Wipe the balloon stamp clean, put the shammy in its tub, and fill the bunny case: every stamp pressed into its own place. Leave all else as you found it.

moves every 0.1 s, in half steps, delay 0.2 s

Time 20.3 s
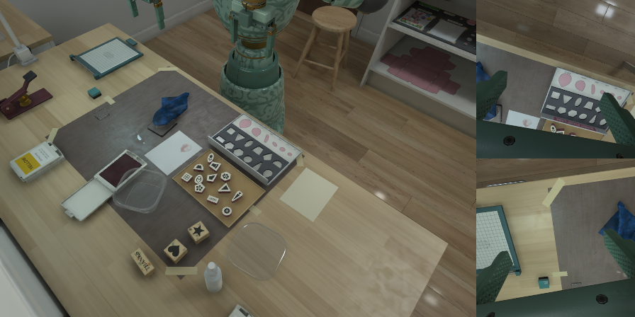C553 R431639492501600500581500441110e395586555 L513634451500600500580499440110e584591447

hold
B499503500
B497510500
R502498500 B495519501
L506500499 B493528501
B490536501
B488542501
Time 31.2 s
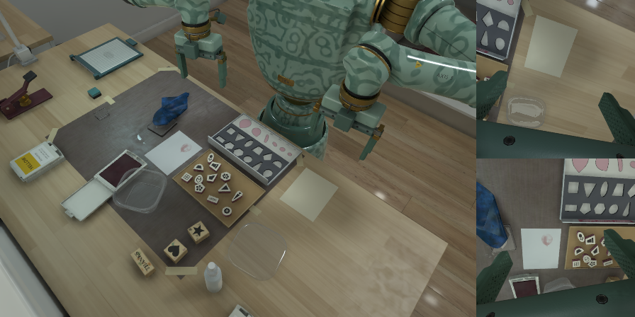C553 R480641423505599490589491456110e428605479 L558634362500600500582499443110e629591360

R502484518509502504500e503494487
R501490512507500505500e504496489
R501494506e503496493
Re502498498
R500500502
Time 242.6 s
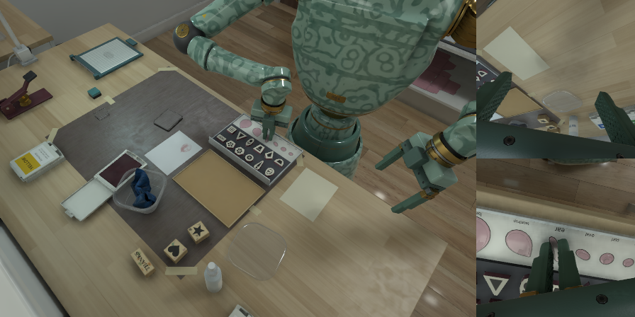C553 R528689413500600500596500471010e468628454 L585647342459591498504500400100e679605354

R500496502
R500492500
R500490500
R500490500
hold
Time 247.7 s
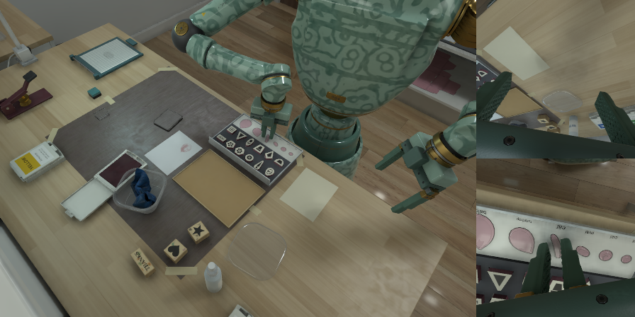C553 R527687413500600500596500471014e467627454 L585647342459591498504500400100e679605354

R493496508500494500520
R485492515500488500500
R476494521500484500500
R470498525500482500500
R472504524500484500500
R477508519500486500500
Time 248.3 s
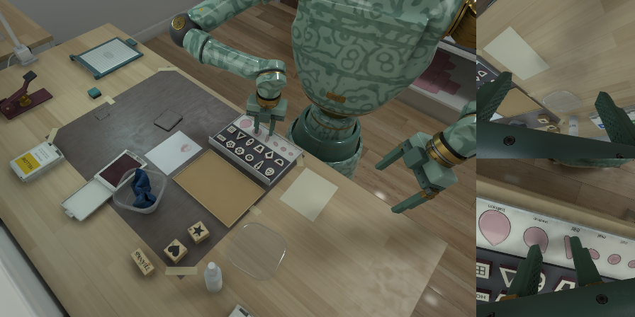C553 R523686417500600500598500480034e465625458 L585647342459591498504500400100e679605354

R488512511
R497512505
R500508502
hold
hold
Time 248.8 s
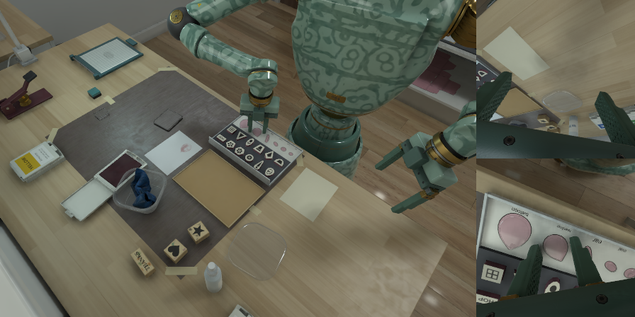C553 R519689420500600500599500488034e463624465 L585647342459591498504500400100e679605354

hold
R502500500
hold
R502498500
hold
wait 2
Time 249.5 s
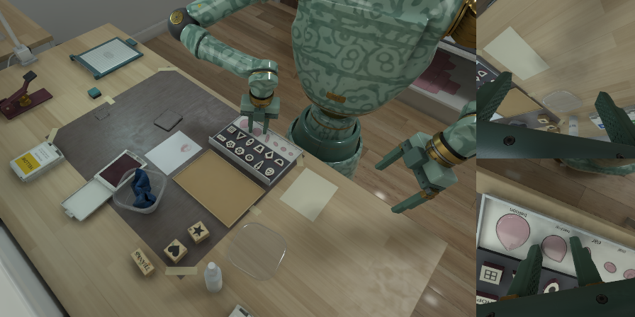C553 R520689420500600500599500488034e463625464 L585647342459591498504500400100e679605354

hold
hold
R502500502
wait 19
R502500500
hold
hold
hold
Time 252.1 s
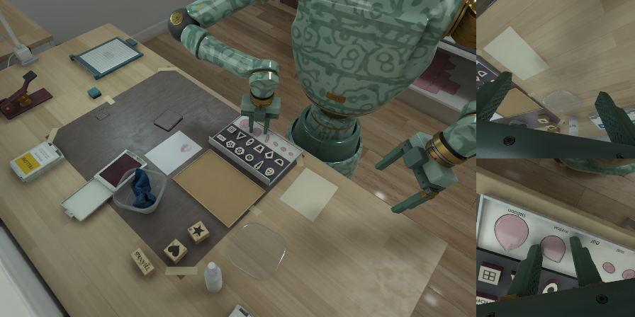C553 R520689420500600500599500488034e463625464 L585647342459591498504500400100e679605354

hold
hold
hold
R502498502
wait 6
R498500500
R496498501500498500500
R500486500500496500500
R507478494500492500500
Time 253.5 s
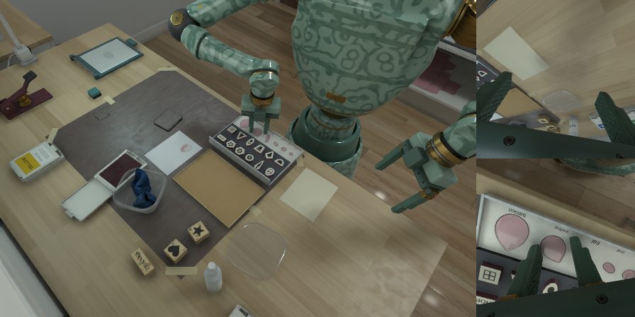C553 R520689420500600500599500488034e463625464 L585647342459591498504500400100e679605354

R522484479500476500500e511508463
R539494463500458502500e523520442
R546498456500450502500
R546498458500450500500
R540500465500458500500
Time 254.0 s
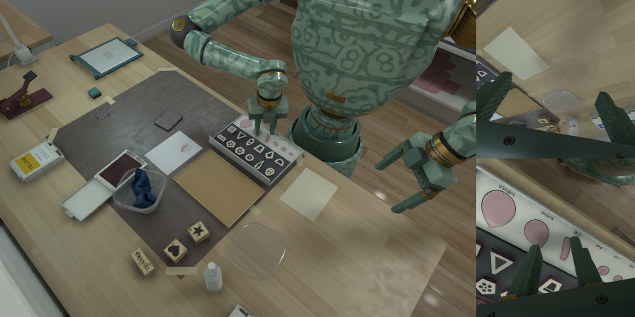C553 R526686414500600500599500511034e466626457 L585647342459591498504500400100e679605353

R529500473500468500500
R516500487498484500500
R505500497498496500500
hold
hold
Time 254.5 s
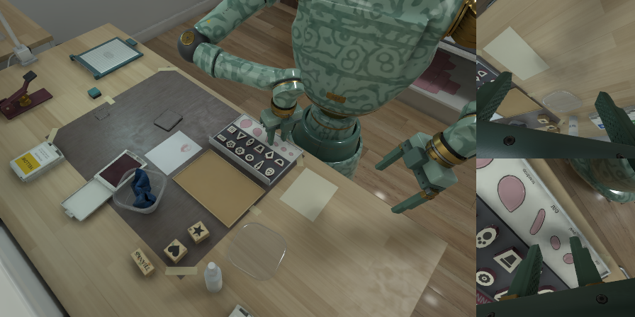C553 R534686407500600500592500539034e472628445 L585647342459591498504500400100e679605354

R500498500500500500482
hold
R500504500
R500512502
R500514502
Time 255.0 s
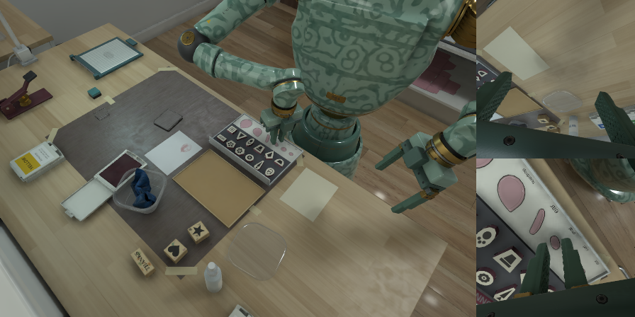C553 R534686407500600500592500540016e472629444 L585647342459591498504500400100e679605354

R498510500
R500506500
hold
hold
hold
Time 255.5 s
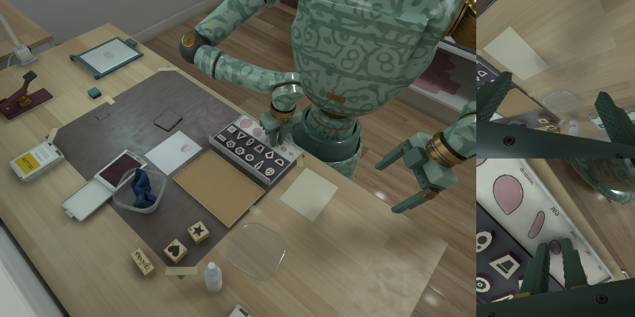C553 R534689407500600500592500540016e473630445 L585647342459591498504500400100e679605354

R503498504
R507498505
hold
R502500502
hold
hold
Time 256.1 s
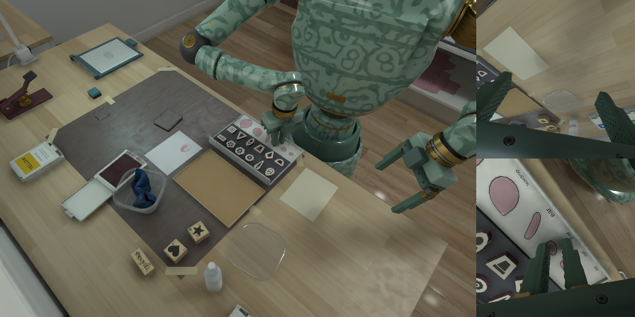C553 R535689408500600500592500540016e473630445 L585647342459591498504500400100e679605354

hold
R498500498
R493500497
hold
R498502500
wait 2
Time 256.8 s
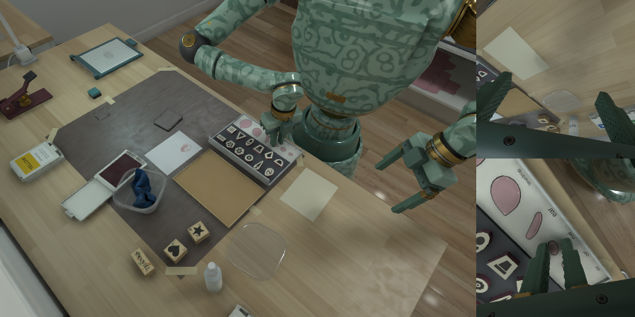C553 R534689407500600500592500540016e473630445 L585647342459591498504500400100e679605354

hold
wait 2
R500500500
R500498500
hold
hold
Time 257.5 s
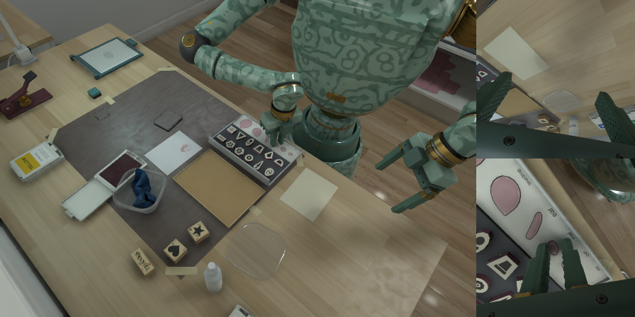C553 R534689407500600500592500540016e473630445 L585647342459591498504500400100e679605354

R502500502
hold
R505500503
hold
hold
hold
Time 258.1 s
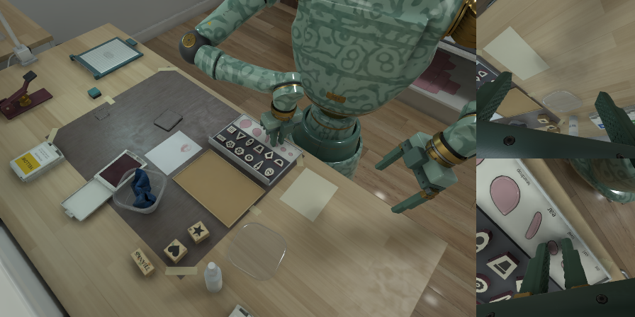C553 R534689407500600500592500540016e473630445 L585647342459591498504500400100e679605354

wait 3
R498498500
R496496499
R498490498
R502484498500502498500
R514486487500506498500
R523490475500510500500
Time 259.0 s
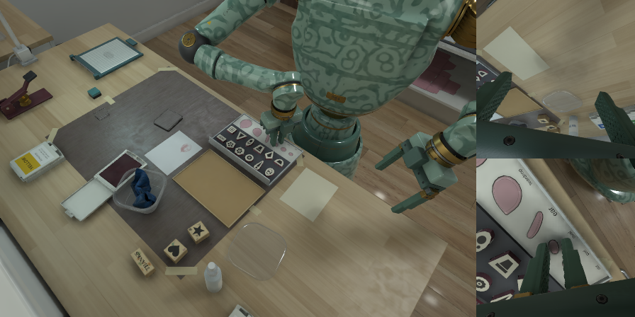C553 R534688407500600500592500540016e473629445 L585647342459591498504500400100e679605354

R525494474500508500500
R519498482500506500500
R509500494500504500500
hold
hold
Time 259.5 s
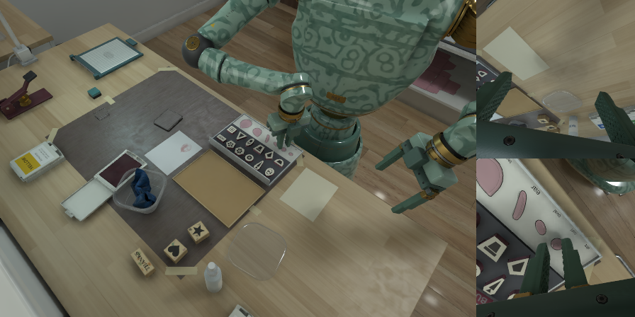C553 R539686402500600500594500534016e476629438 L585647342459591498504500400100e679605354

R500504500500500500505
R500508500
R502510500
R502510500
R500508500
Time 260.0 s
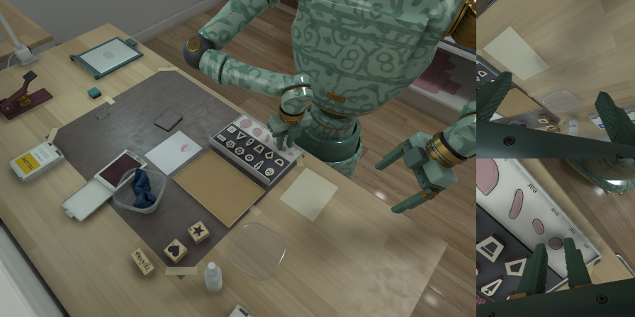C553 R539687402500600500594500533021e476629438 L585647342459591498504500400100e679605354

R500506502
hold
R505500503
R507500503
hold
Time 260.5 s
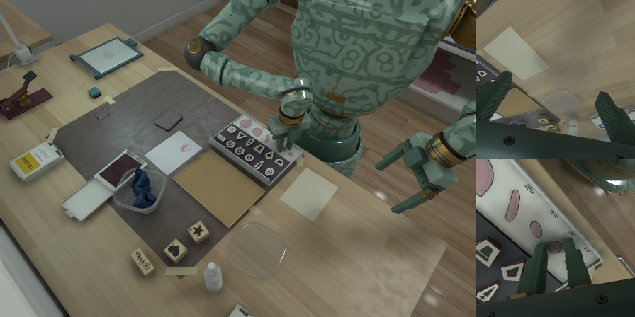C553 R539689402500600500594500533021e477631439 L585647342459591498504500400100e679605354

R502500502
hold
hold
hold
hold
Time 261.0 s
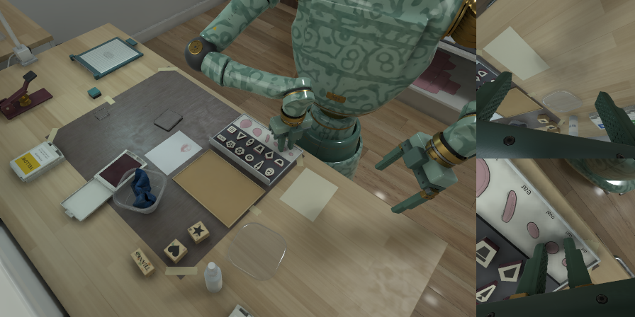C553 R540689402500600500594500533021e477631438 L585647342459591498504500400100e679605354

hold
R502498500
R500496500
R498498498
R494500499
hold
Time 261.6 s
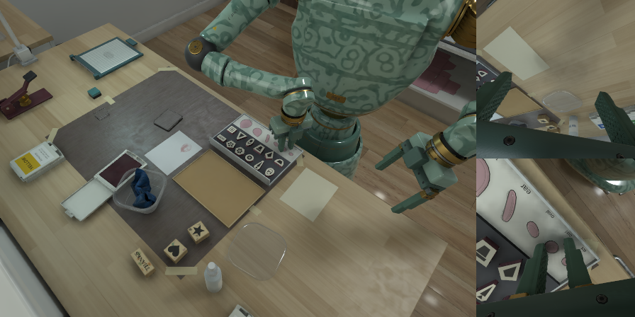C553 R540689402500600500594500533021e477631438 L585647342459591498504500400100e679605354

hold
hold
R500500500500500500490
hold
hold
hold
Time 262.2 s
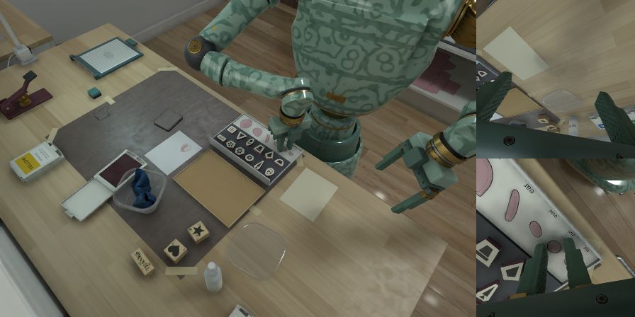C553 R540689402500600500594500533011e477631438 L585647342459591498504500400100e679605354

R500498502
R500494502
R500490500
R500486500
R500482502
R498482500
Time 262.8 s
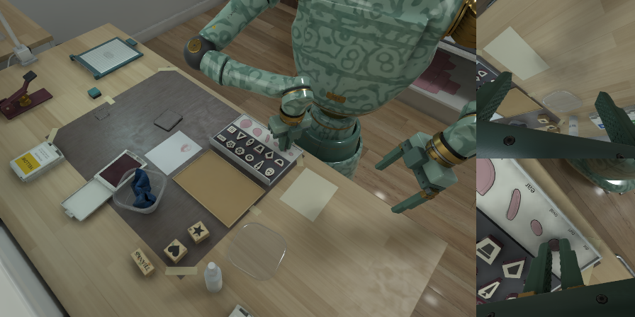C553 R540687402500600500594500533011e477630438 L585647342459591498504500400100e679605354

R498486500
hold
hold
hold
R500510500e505514505
R500520500
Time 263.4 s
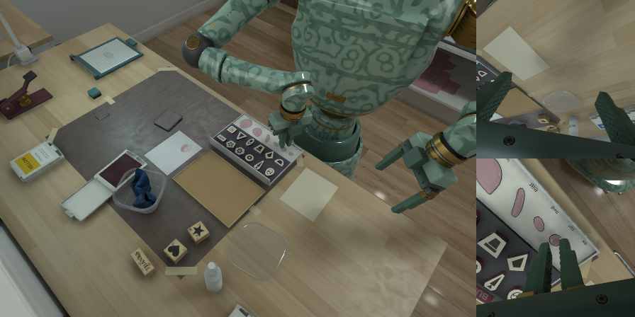C553 R539684402500600500594500533011e476627437 L585647342459591498504500400100e679605354

R500520500
R500514502
R502508502
R500504500
hold
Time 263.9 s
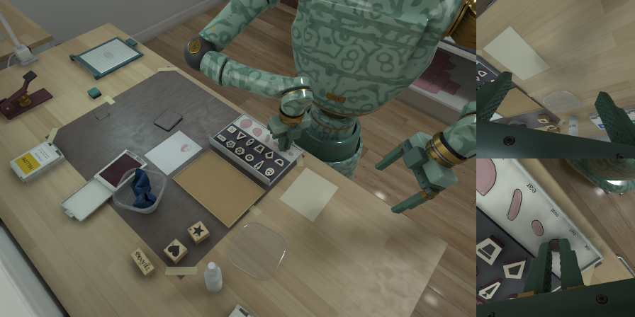C553 R539688402500600500594500533011e477631439 L585647342459591498504500400100e679605354

hold
R500500500
hold
hold
hold
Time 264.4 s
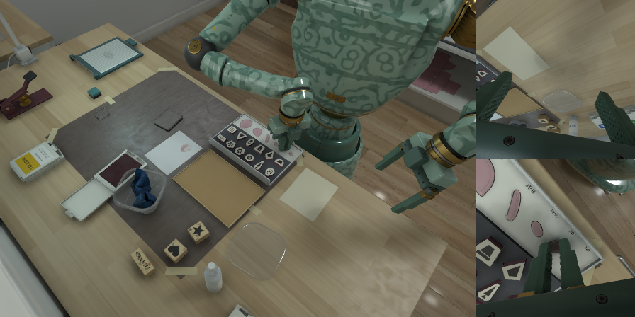C553 R539689402500600500594500533011e477631439 L585647342459591498504500400100e679605354

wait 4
R500500500500500500505
hold
hold
R500498502
hold
R500496500
R500494500
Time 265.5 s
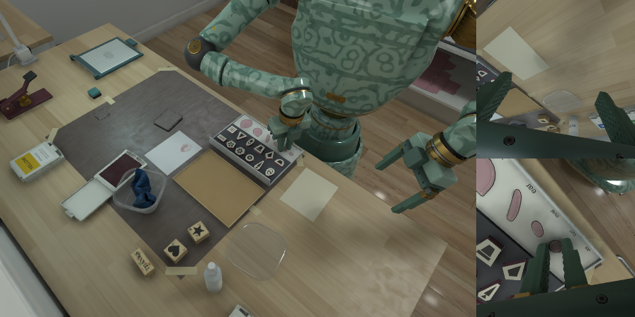C553 R539688402500600500594500533016e477631439 L585647342459591498504500400100e679605354

R500492500
R500492500
hold
hold
R500498502500500500484
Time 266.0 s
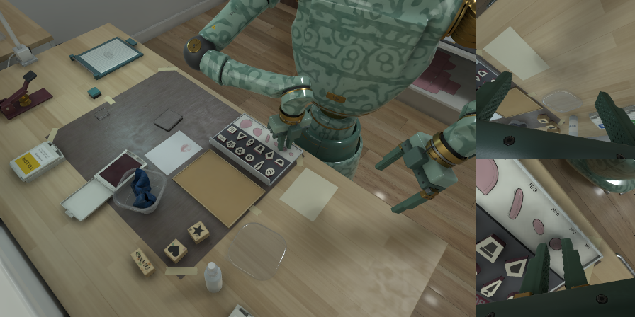C553 R539687402500600500594500533016e477630438 L585647342459591498504500400100e679605354

hold
hold
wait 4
R500502500
R500506500
R502508500
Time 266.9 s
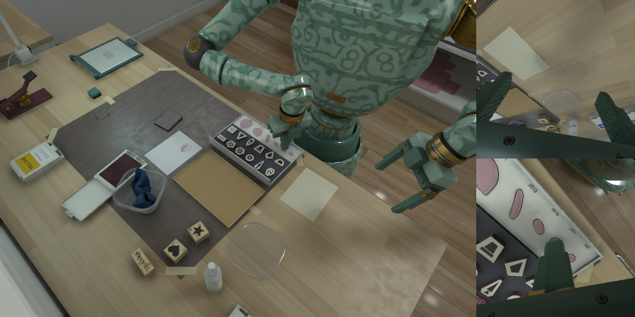C553 R539687402500600500594500533000e477630438 L585647342459591498504500400100e679605354

R500510502
R500506502
hold
hold
R500494500
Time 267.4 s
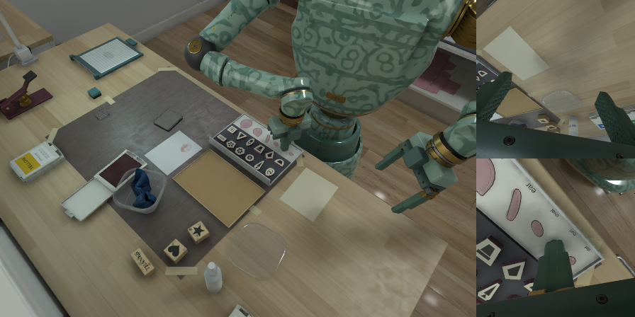C553 R539688402500600500594500533000e477631439 L585647342459591498504500400100e679605354

R500488502
R500488502
hold
R500498500
hold
R500500500500500500521
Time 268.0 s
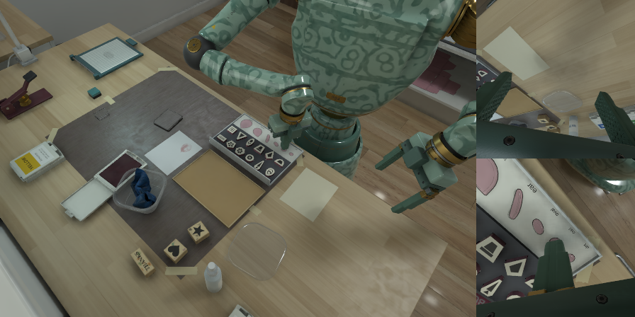C553 R539687402500600500594500533000e477630438 L585647342459591498504500400100e679605354

hold
hold
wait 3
R500504500
R500508500
R502510502
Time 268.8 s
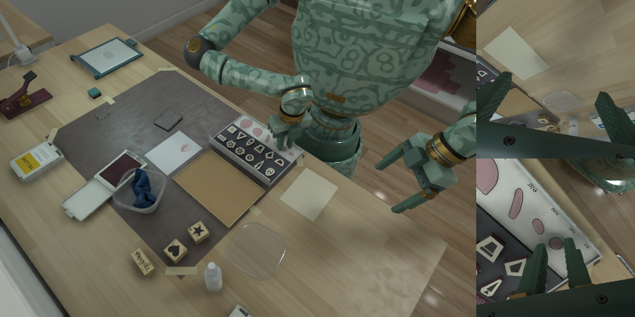C553 R539687402500600500594500533021e477630438 L585647342459591498504500400100e679605354

R502506502
hold
hold
R502500502
R505500503
hold
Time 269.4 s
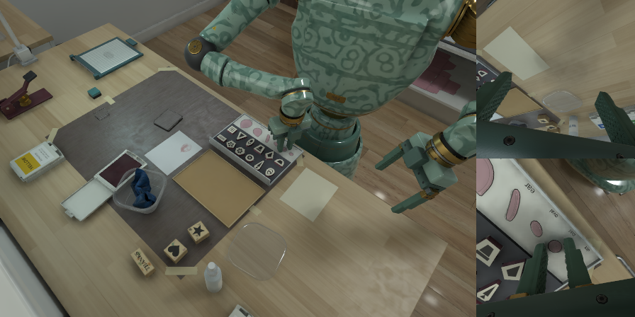C553 R540689402500600500594500533021e477631438 L585647342459591498504500400100e679605354

R502498502
hold
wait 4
R498500500
R496502499
hold
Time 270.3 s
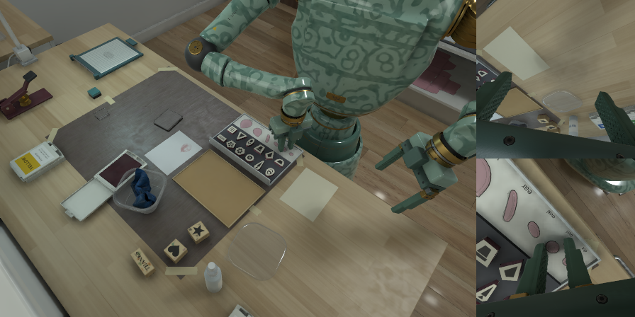C553 R540689402500600500594500533021e477631438 L585647342459591498504500400100e679605354

R498500500
R498500500
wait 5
R498500500
hold
R498498500
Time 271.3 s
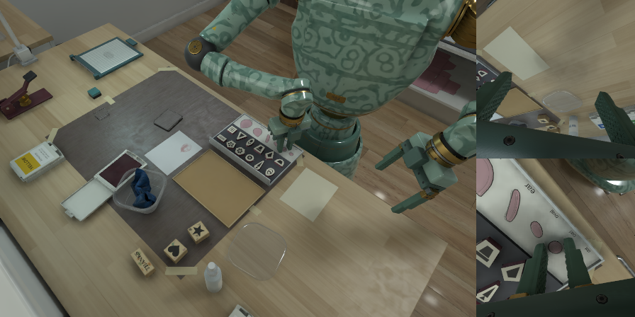C553 R540689402500600500594500533021e477631439 L585647342459591498504500400100e679605354

R498498498
hold
R498500500
hold
hold
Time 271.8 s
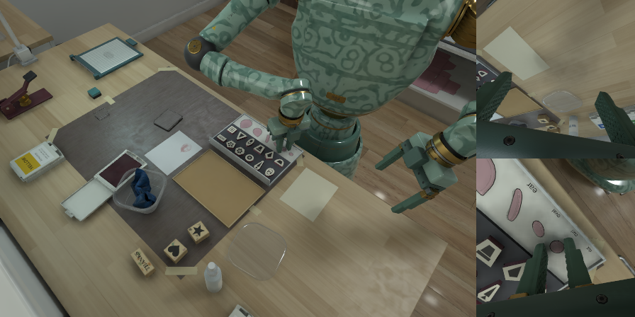C553 R539689402500600500594500533021e477631439 L585647342459591498504500400100e679605354

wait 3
R502498502
R506496501
R511488496498494500500
R516482488498488500500
R522488479500480500500
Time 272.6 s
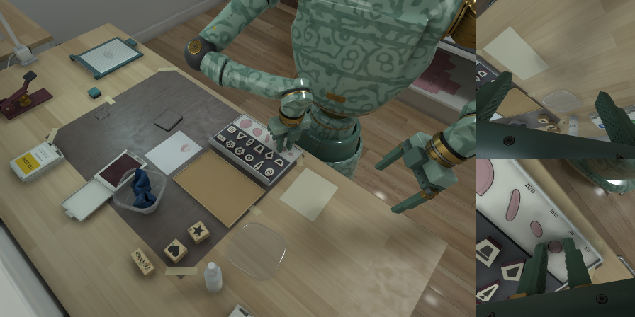C553 R540689402500600500594500533021e477631439 L585647342459591498504500400100e679605354

R526496476500478500500
R517498484500486500500
R505498495500494500500
hold
hold
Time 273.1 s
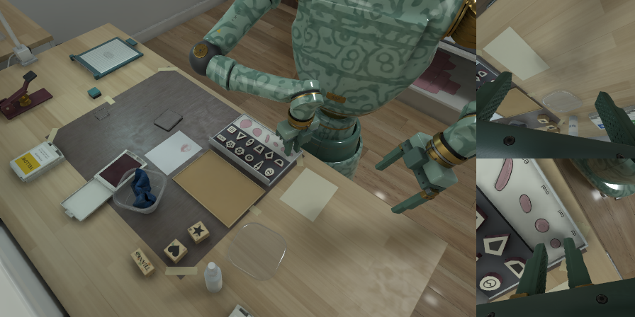C553 R544687397500600500588500547021e481630432 L585647342459591498504500400100e679605353

R500500502500500500479
hold
hold
hold
hold
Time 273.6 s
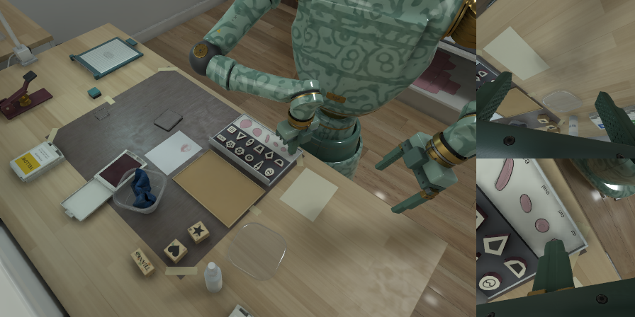C553 R544687397500600500588500547000e481630432 L585647342459591498504500400100e679605354

hold
R500500500
R500504500
R500510500
R500512502
R500508502
R500504500
hold
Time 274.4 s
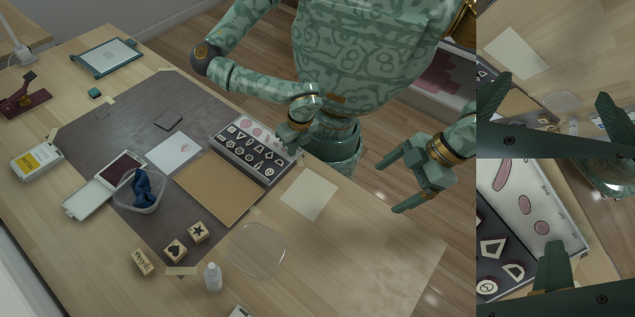C553 R544688397500600500588500547000e481631433 L585647342459591498504500400100e679605354

hold
R500496502
R500490502
R500490500
hold
hold
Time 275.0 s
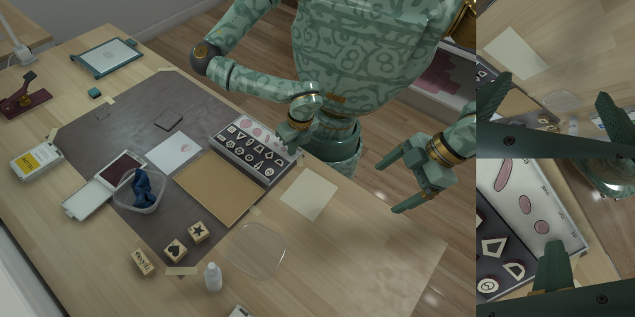C553 R544687397500600500588500547000e481631433 L585647342459591498504500400100e679605354

hold
R500498502500500500517
hold
hold
hold
R500502500
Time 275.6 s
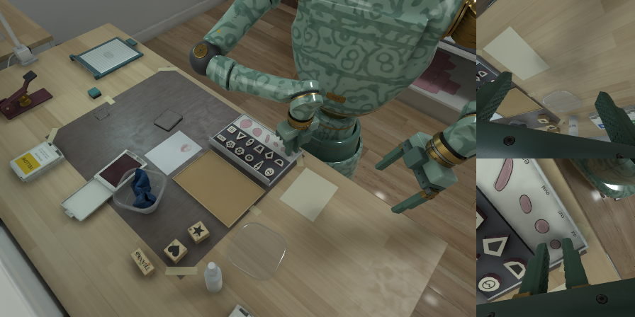C553 R544687397500600500588500547017e481630433 L585647342459591498504500400100e679605354

R500504500
R502506500
R502510500
R500508502
hold
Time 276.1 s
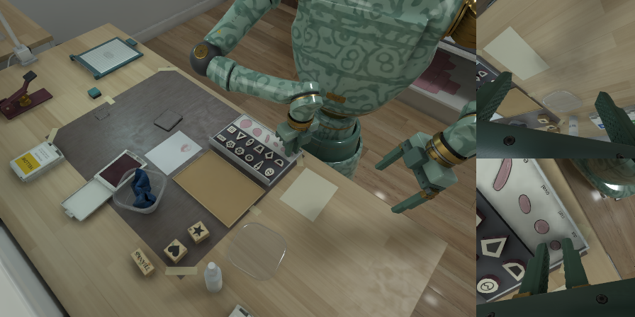C553 R545688397500600500588500547017e481631433 L585647342459591498504500400100e679605354

hold
R500500500
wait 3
R503500504
R505500503
R505498503
hold
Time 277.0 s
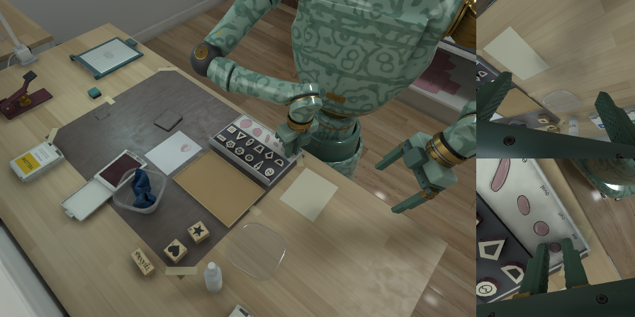C553 R545689397500600500588500547017e482632433 L585647342459591498504500400100e679605354

R502500502
R502500502e504508501
hold
hold
hold
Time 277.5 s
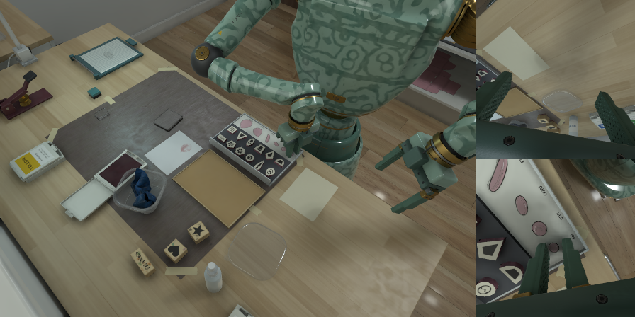C553 R545689398500600500588500547017e482632433 L585647342459591498504500400100e679605353

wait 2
R498498500
R498496500
R498488500
R495480505500506500500
R481484518500526500500
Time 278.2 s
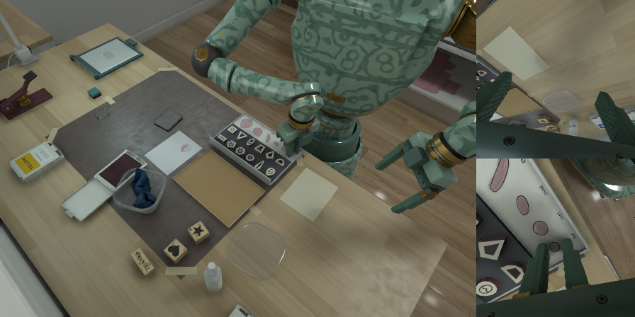C553 R545689398500600500588500547017e482632433 L585647342459591498504500400100e679605353

R466494534500546500500
R458498542500556500500
R456500544500560500500
R456502544500560500500
R458502544500556500500
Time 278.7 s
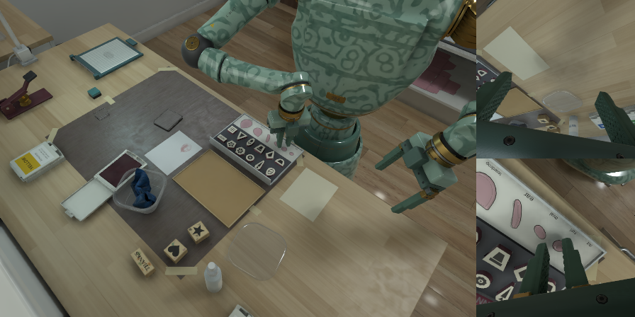C553 R537686405500600500599500514017e475629439 L585647342459591498504500400100e679605353

R467502536500546500500e478498550
R478502523500532500500
R488500511502516500500
hold
hold
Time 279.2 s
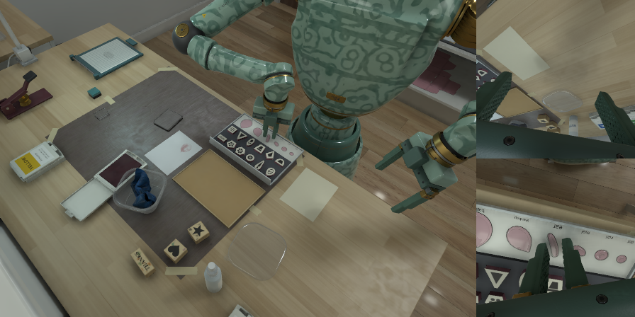C553 R528687413500600499596500472017e468627452 L585647342459591498504500400100e679605354

hold
R500504502
R500510502
R500512500
R500510500
R500506500
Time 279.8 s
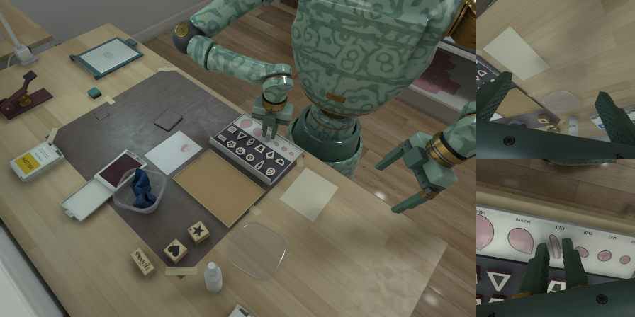C553 R528688414500600500596500472017e468628453 L585647342459591498504500400100e679605354

hold
hold
hold
R500500502498500500492
hold
R500500502500500500500
